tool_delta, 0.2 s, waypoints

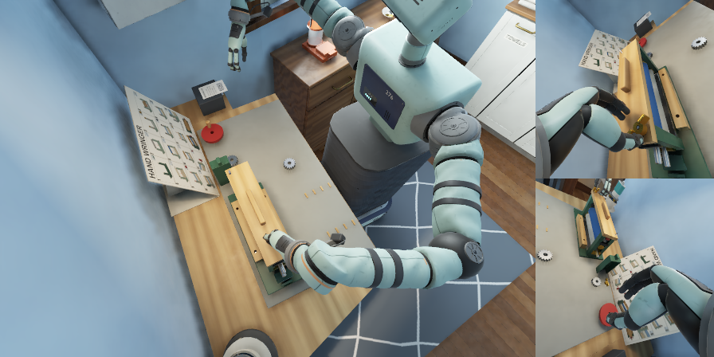R -122 560 715, 0 100 0, -42 0 -91, 35, tips 13 15 104, 18 63 106, 3 63 105. L 0 647 133, 0 100 0, 79 0 -62, 37, tips 13 -15 105, 17 -65 105, 4 -64 105. Base. Camera 875, -5 89 45, 100 6 0

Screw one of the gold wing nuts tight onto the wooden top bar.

R500500500500500500501t500500500i500500500m500500500 L491490499500500491503t499502500i500499500m500499500 B500500500
